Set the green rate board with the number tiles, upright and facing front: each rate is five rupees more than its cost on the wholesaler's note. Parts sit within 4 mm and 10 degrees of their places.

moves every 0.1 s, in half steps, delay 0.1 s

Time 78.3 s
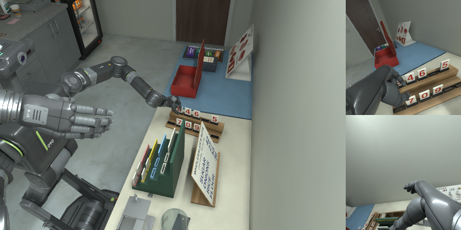C544 R448594354540560569587497452096t515488623i521606624m504606625r487607622l472604602e392637301 L505741506540591495463511408008t515470625i515437626m507457574r490459566l479461559e420686539

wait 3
L497498497
hold
hold
L499496498
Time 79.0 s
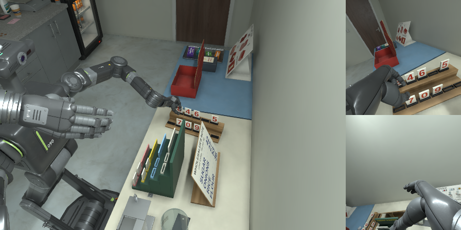C544 R448594354540560569587497452096t515488623i521606624m504606625r487607622l472604602e392637301 L505742506540591495463511408008t515470625i515437626m507457574r490459566l479461559e420686539

hold
hold
L498512499500498500500
L500528500
L500550500
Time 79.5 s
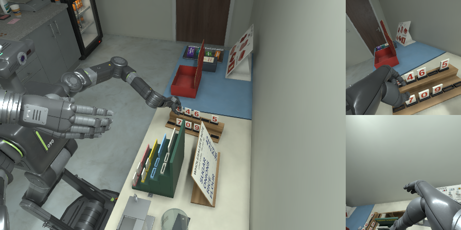C544 R448594353540560569587497452096t515488623i521606624m504606625r487607622l472604602e392637301 L505744506540591495464511407008t515470625i515437626m507457574r490459566l479461559e420687538

L500560500
L498562499
L498554499
L496542499
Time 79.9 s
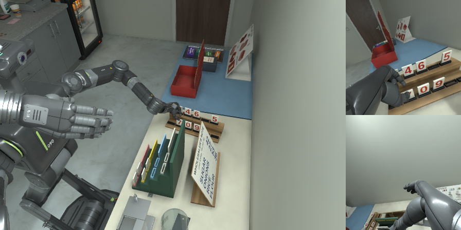C544 R448594354540560569587497452096t515488623i521606624m504606625r487607622l472604602e392637301 L505754506540592495464511407008t515470625i515437626m507457574r490459566l479461559e421691536

L496532499t499496500i500504500
L498518499t500494500i501506500
L501508498t500494500i501506500
Lt500494500i501506500
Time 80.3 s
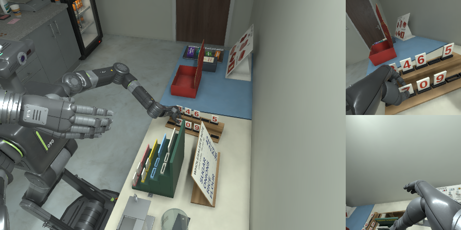C544 R448594353540560569587497452096t515488623i521606624m504606625r487607622l472604602e392637301 L505760506540591495464511407001t515465625i516441626m507457574r490459566l479461559e421694535

L498500499t500495500i501506500
Lt500495500i501506500
Lt500497499
Lt500493497i501508496m500500498r500500498l500500499
